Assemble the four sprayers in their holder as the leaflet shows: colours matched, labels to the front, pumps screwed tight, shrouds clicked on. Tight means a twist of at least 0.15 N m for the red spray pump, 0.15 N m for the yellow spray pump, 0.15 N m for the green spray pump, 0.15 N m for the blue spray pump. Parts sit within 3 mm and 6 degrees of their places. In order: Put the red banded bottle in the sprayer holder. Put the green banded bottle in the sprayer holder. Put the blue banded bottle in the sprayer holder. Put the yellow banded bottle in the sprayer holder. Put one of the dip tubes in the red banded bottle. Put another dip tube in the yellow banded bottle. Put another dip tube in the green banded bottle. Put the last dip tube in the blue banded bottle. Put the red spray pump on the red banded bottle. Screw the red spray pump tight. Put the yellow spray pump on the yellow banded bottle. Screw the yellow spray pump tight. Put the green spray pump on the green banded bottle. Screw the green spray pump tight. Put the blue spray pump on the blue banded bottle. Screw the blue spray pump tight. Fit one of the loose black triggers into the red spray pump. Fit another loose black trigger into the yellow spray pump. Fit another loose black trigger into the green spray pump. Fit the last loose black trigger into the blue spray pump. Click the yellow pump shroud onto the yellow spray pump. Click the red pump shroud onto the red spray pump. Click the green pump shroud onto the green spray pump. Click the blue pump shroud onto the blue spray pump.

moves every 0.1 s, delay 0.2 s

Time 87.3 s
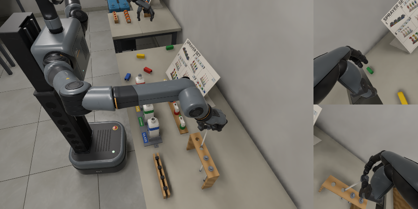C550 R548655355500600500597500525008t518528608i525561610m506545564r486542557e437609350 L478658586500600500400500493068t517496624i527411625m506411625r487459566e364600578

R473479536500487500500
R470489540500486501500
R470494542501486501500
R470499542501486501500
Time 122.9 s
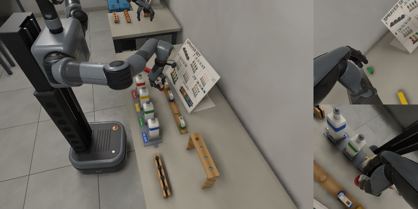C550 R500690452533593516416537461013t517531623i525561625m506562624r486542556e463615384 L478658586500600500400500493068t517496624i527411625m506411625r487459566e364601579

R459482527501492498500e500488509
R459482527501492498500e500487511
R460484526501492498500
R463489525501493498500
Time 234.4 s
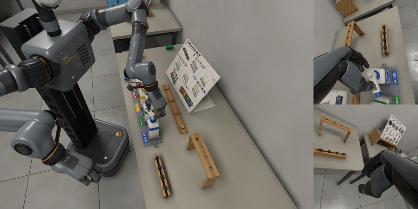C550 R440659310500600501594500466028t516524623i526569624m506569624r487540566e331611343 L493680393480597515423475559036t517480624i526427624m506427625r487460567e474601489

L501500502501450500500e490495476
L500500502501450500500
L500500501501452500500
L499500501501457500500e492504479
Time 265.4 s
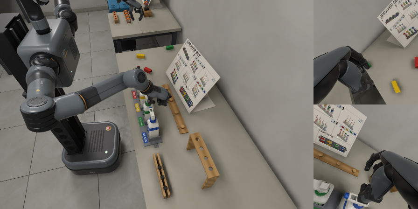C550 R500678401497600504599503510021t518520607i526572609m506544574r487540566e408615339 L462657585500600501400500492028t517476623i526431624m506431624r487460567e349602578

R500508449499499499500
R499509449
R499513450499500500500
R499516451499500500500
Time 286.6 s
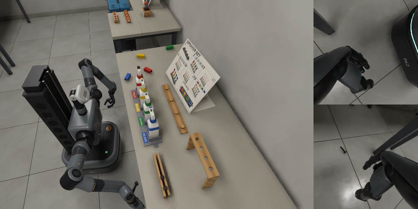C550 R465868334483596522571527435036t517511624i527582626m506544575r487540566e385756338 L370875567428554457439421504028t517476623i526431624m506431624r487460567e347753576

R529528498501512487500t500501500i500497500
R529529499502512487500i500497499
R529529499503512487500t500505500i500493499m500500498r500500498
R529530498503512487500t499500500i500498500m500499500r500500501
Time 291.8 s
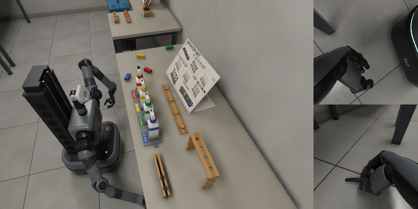C550 R507925332552581527532511406004t516531623i525559625m506544573r487540565e401836358 L370875567428554457439421504028t517476623i526431624m506431624r487460567e346753576

Rm500500497r500500497
Rm500500497r500500497
hold
Rt504513496m500500497r500500497
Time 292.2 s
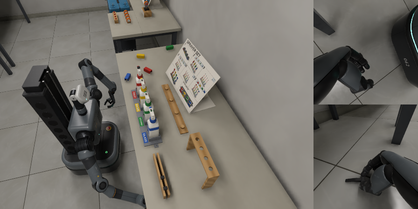C550 R508925333552581527532511406004t515531623i525559625m506544569r487541561e401836358 L370875567428554457439421504028t517476623i526431624m506431624r487460567e346753576

hold
hold
R501496500m500500497r500501498
R501491500
R500488500e497489488
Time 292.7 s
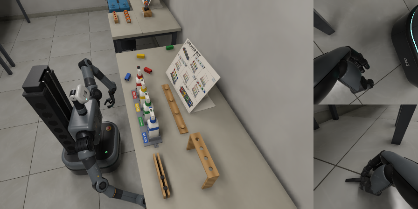C550 R508924333552581527532511406004t516531623i525559625m506544566r487541558e401836358 L370875567428554457439421504028t517476623i526431624m506431624r487460567e346753576

R499485500m500501499r500502499
R499474499500499501500
R497465499499498502500
R491459499498496504500
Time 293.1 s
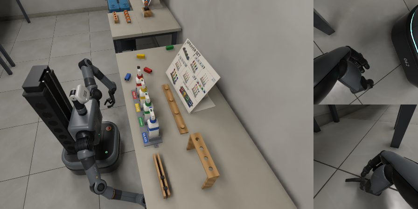C550 R507918333552581527532511406004t516531623i525559625m506545564r486542556e399832353 L370875567428554457439421504028t517476623i526431624m506431624r487460567e346753576

R486457500497494505500e488455470
R481459499496492507500
R478463499495490510500
R476467499495489511500
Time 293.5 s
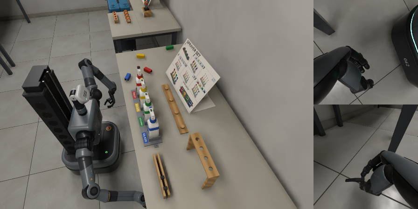C550 R502900333545585527538509408004t516531623i525559625m506545563r486543556e394817341 L370875567428554457439421504028t517476623i526431624m506431624r487460567e346753576

R475471500496489510500
R474475500497489510500
R475477500497489511500
R475477500497489511500
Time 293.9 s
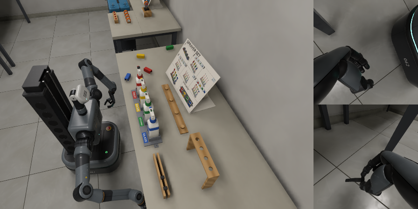C550 R491887333527593526550509414004t516531623i525559625m506545563r486543556e390795333 L370875567428554457439421504028t517476623i526431624m506431624r487460567e346753576

R475477500497489511500
R475477500498488511500
R476478501499488511500t505513496i499487495
R476479501499489511500
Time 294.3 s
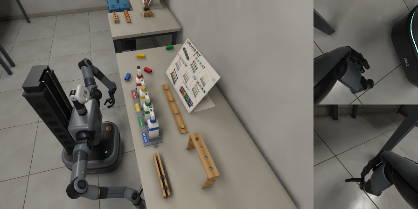C550 R479877333508597524562515423004t516531623i525559625m506545563r486543556e388775333 L370875567428554457439421504028t517476623i526431624m506431624r487460567e346753576

R475479501499489511500
R475479501500489512500
R475479502501489512500
R475480502501489511500
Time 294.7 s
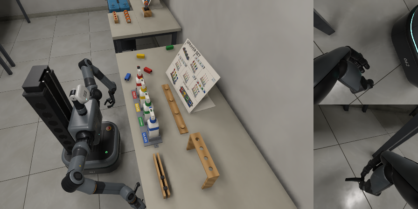C550 R467868333488597522571525434004t517531623i525559625m506545563r486543556e386759337 L370875567428554457439421504028t517476623i526431624m506431624r487460567e346753576

R476480502501489511500
R477480502502489512500
R477481502502490511500
R481483501502491509500
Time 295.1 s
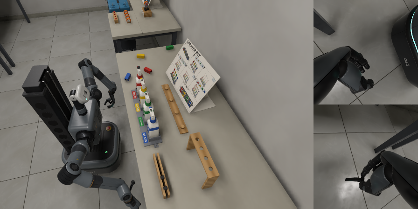C550 R454860334468593520575538446004t517531623i525559625m506545563r486543556e384747343 L370875567428554457439421504028t517476623i526431624m506431624r487460567e346753576

R485487501502493508500
R492493500
R498497500501499502500
hold
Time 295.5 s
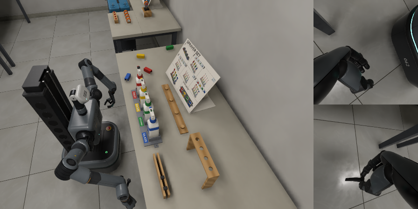C550 R446853335454587518575549456004t517531623i525559625m506545563r486543556e381741347 L370875567428554457439421504028t517476623i526431624m506431624r487460567e346753576

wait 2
Rt503513496
L500499500
R500497500e498499498 L500497500e501497500
R500494500e498495498 L500494500e501494501
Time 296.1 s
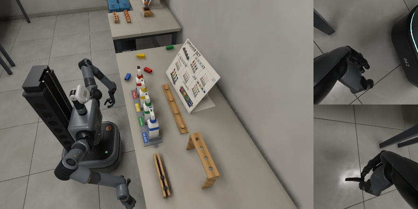C550 R446853335453586518575550456004t517531623i525559625m506545563r486543556e381741347 L370875567428554457439421504028t517476623i526431624m506431624r487460567e346753576

R500491500e500491499 L500491500e501491501
R500488500e500487500 L500488500e501487500
R500484500e500484500 L500484500e501484500
R500481500e500481500 L500481500e500481500
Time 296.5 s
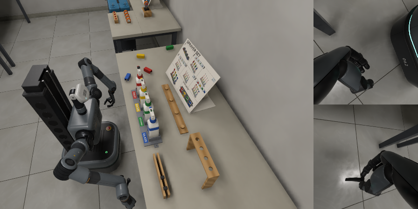C550 R446850335453587518575550456004t517531623i525559625m506545563r486543556e380739346 L370873567428554457439421504028t517476623i526431624m506431624r487460567e346751576

R500479500e500479500 L500479500e500480500
R500476500e499478501 L500476500e498478499
R500473500e498477502 L500473500e496477497
R500477500e499479501 L500477500e498479499
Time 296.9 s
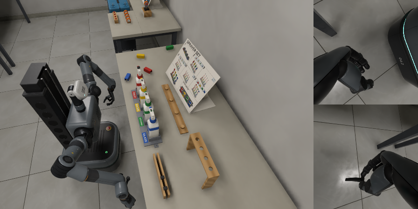C550 R446842335453587518575550456004t517531623i525559625m506545563r486543556e380731346 L370864567428554457439421504028t517476623i526431624m506431624r487460567e346743576

R500479500e500480500 L500480500e500480500
R500480500e500480500 L500480500e501480501
R500480500e500480500 L499480500e501480501
R500480500e500480500 L500480500e501480501
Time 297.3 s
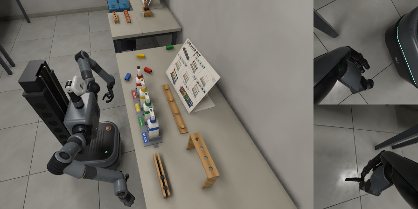C550 R446831335453587518575550456004t517531623i525559625m506545563r486543556e379721347 L370854567428554457439421503028t517476623i526431624m506431624r487460567e345733575

R500480500e500479500 L500479500e500480500
R500479500e500479500 L500479500e500480500
R500480500e500480500 L500480500e501480501
R500479500e500479500 L500480500e501480500
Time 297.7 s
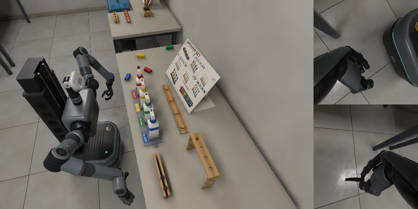C550 R446822335453587518575550456004t517531623i525559625m506545563r486543556e380712347 L370844567428554457439421504028t517476623i526431624m506431624r487460567e345723575

R500480500e500480500 L500480500e500480500
R500481500e500480500 L500481500e500481501
R500479500e500480500 L500479500e500480500
R500479500t502513496e500479500 L500479500e500480500
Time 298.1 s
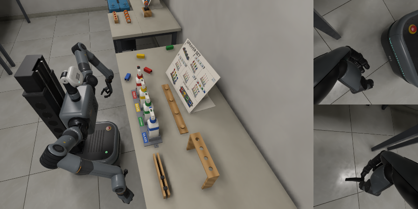C550 R446813335453587518575550456004t517531623i525559625m506545563r486543556e380703347 L370835567428554457439421504028t517476623i526431624m506431624r487460567e345714575

R500480500e500480500 L500480500e501480501
R500479500e500480500 L500479500e500480500
R500479500e500480500 L500479500e500480500
R500480500e500480500 L500480500e501480501
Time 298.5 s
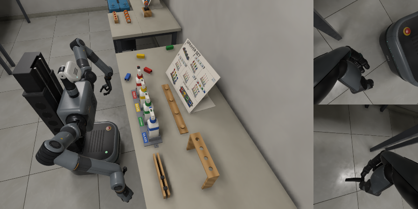C550 R446804335453587518575550456004t516531623i525559625m506545563r486543556e380694347 L370826567428554457439421504028t517476623i526431624m506431624r487460567e345705575

R500480500e500479500 L500479500e500480500
R500480500e500479500 L500480500e500480500
R500480500e500480500 L500481500e501480501
R500479500e500480500 L500480500e501480500
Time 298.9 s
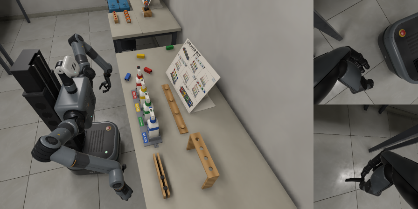C550 R446795335453587518575550456004t516531623i525559625m506545563r486543556e380685347 L370817567428554457439421504028t517476623i526431624m506431624r487460567e345696575

R500480500e500480500 L500480500e500480500
R500480500e500480500 L499479500e500480500
R500479500e500480500 L500479500e500480500
R500479500e500479500 L500479500e500480500
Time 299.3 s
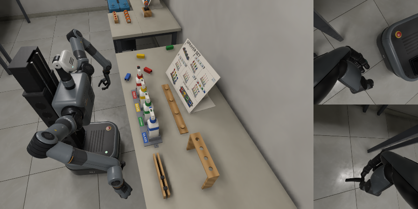C550 R446786335453587518575550456004t516531623i525559625m506545563r486543556e380675347 L370808567428554457439421504028t517476623i526431624m506431624r487460567e345687575

R500480500e500479500 L500480500e501480501
R500481500e500480500 L500481500e501480501
R500480500e500480500 L500480500e500480500
R500479500e499480500 L500479500e499480500
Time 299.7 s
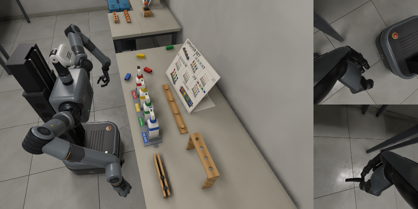C550 R446776335453587518575550456004t516531623i525559625m506545563r486543556e380666347 L370799567428554457439421504028t517476623i526431624m506431624r487460567e345678575

R500479500e500480500 L500479500e500480500
R500480500e500480500 L500480500e500480500
R500480499e500480500 L500480500e501481500
R500480500e500480500 L500480500e501481500
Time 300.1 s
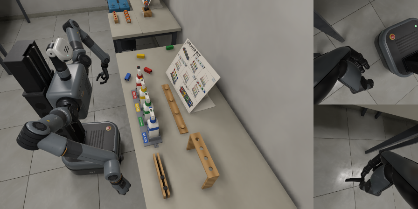C550 R446767335453587518575550456004t516531623i525559625m506545563r486543556e380657347 L370790567428554457439421504028t517476623i526431624m506431624r487460567e345669575

R500481500e500480500 L500481500e501481501
R500482500t504513497e501481499 L500483500e502482502
R500485500e502482498 L500485500e504483503
R500489500e502486498 L500488500e504486503
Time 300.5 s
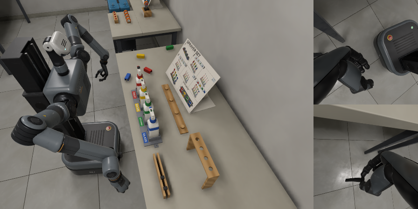C550 R446759335453587518575550456004t516531623i525559625m506545563r486543556e380648347 L370781567428554457439421504028t517476623i526431624m506431624r487460567e345660575

R500492500e500491499 L500492500e502491501
R500495500e499495500 L500495500e500495500
L500497500
hold
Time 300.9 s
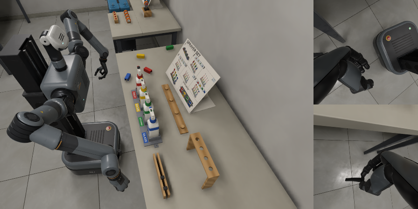C550 R446753335453587518575550456004t517531623i525559625m506545563r486543556e380642346 L370776567428554457439421504028t517476623i526431624m506431624r487460567e347654576

hold
hold
R500498500 L500498500
R500494500e500494501 L500494500e500495500
R500489500e500488500 L500489500e500489500
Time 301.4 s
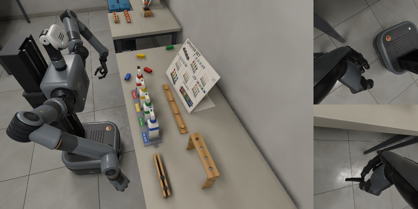C550 R446753335453587518575550456004t517531623i525559625m506545563r486543556e380642346 L370775567428554457439421504028t517476623i526431624m506431624r487460567e347653576

R500484500e500483500 L500484500e501484501
R499480500e499480500 L500480500e500481500
R500476500e498477501 L500476500e498478498
R500473500e498476502 L500474500e496477497
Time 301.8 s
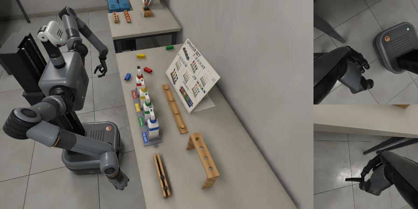C550 R446747335453587518575550456004t517531623i525559625m506545563r486543556e380637346 L370769567428554457439421504028t517476623i526431624m506431624r487460567e347649576

R500476500e499478501 L499476500e498478499
R500478500e499479500 L499478500e500479500
R500479500e500479500 L500479500e500479500
R500478500e500478501 L500479500e500479500
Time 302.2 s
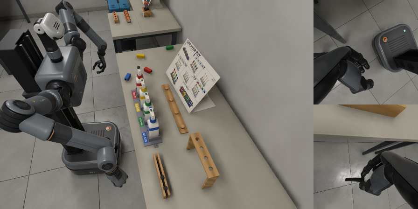C550 R446736335453587518575550456004t517531623i525559625m506545563r486543556e380627347 L370759567428554457439421504028t517476623i526431624m506431624r487460567e345639575

R500480500e500480500 L500480500e501480501
R500480500e500480500 L500480500e501480501
R500479500e500479500 L500479500e500480500
R500478500e500479500 L500478500e500479500
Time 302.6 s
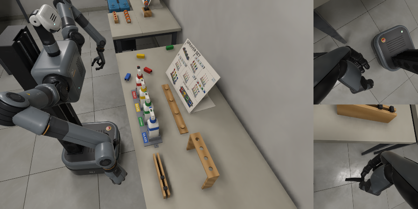C550 R446727335453587518575550456004t517531623i525559625m506545563r486543556e380618347 L370749567428554457439421504028t517476623i526431624m506431624r487460567e345629575

R500479500e500479500 L500479500e500479500
R500480500e500480500 L500480500e500480500
R500480500e500480500 L500480500e500481500
R500481500e500480500 L500481500e501481501
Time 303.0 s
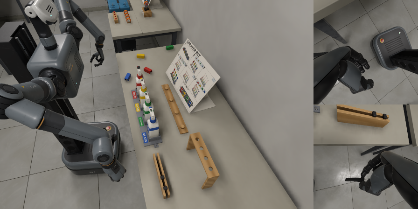C550 R446717335453587518575550456004t517531623i525559625m506545563r486543556e380608347 L370740567428554457439421504028t517476623i526431624m506431624r487460567e345620575

R500481500e500480500 L500481500e501481501
R500481500e500480500 L500481500e501481501
R500480500e500480500 L500480500e500480500
R500480500e499480500 L500480500e500480500
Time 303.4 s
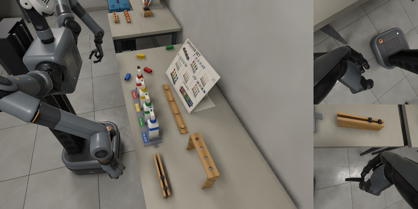C550 R446709335453587518575550456004t517531623i525559625m506545563r486543556e380600347 L370731567428554457439421504028t517476623i526431624m506431624r487460567e345611575

R500482500e500481499 L500482500e502481501
R500487500e502484498 L500487500e505484504
R500493500e502491498 L500493500e503491503
hold
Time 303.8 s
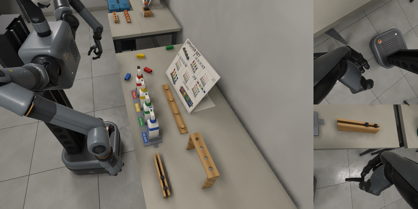C550 R446701335453587518575550456004t517531623i525559625m506545563r486543556e380591347 L370723567428554457439421504028t517476623i526431624m506431624r487460567e346603576

hold
hold
hold
hold
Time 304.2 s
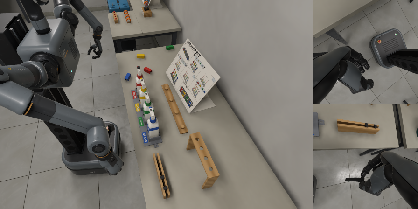C550 R446700335453586518575550456004t517531623i525559625m506545563r486543556e380589346 L370722567428554457439421504028t517476623i526431624m506431624r487460567e347600576

R504495501498498499500 L504490503501500499500
R510491503496496497500 L511481506502500497500
R515493504493493496500 L520475511503500494500
R520498505491491495500 L528471517504501492500
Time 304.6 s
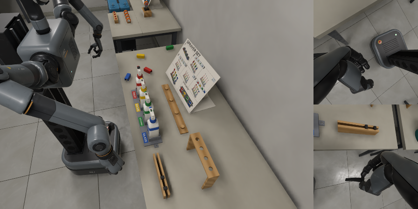C550 R447698335454587516576548457004t517531623i525559625m506545563r486543556e380588346 L372719568429556458438422503028t517476623i526431624m506431624r487460567e345599575

R523502506491490494500 L533469520504501490500
R524504507490489494500 L535470521505501490500
R524505507489489495500 L536471522505501489500
R524505507489489496500 L536471521505501489500
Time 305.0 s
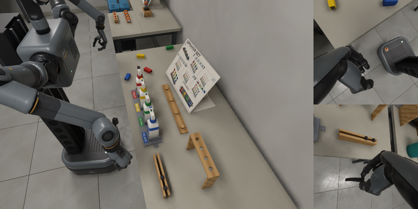C550 R456698337460592498585536463004t517531623i525559625m506545563r486543556e382589346 L385707576436568463428431499028t517476623i526431624m506431624r487460567e339596570

R524504507489489496500 L536470518505500489500e493505498
R524505507489488496500 L537470516506500489500e495506500
R524505506489488497500 L538470514506501489500
R524505506489489497500 L539470511506502489500
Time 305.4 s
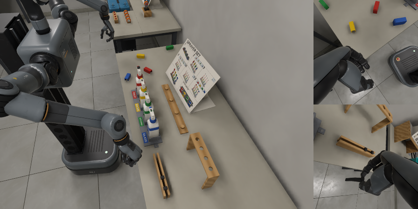C550 R467700339468591476593526473004t517531623i525559625m506545563r486543556e386598341 L401694585449580470417445494028t517476623i526431624m506431624r487460567e335597569

R525506506488490498500 L540470507506501489500
R525506506488490498500 L540470505506501489500
R524506506488489499500 L540471502506501489500
R523506507487489499500 L541471499506501489500
